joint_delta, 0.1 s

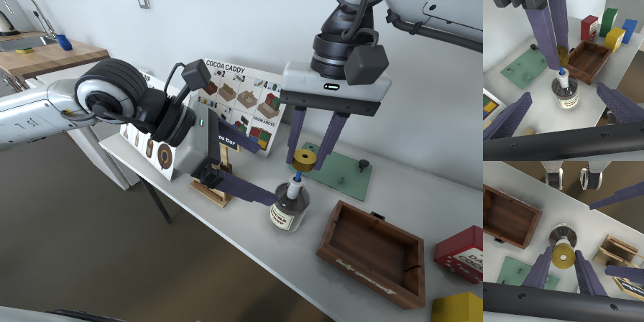R joints 109 23 -84 95 -71 101 -97, 422 -65 246, 0 0 -100, 14 99 0, 42. L joints 83 54 -71 130 -87 54 4, 396 18 228, 23 -72 -66, -95 -30 0, 128. Torso joints 319. Camera 150 14 491, 70 12 -70, 17 -99 0

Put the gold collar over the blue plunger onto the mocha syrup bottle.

R505501487505505487500490 L501500501500501501500500
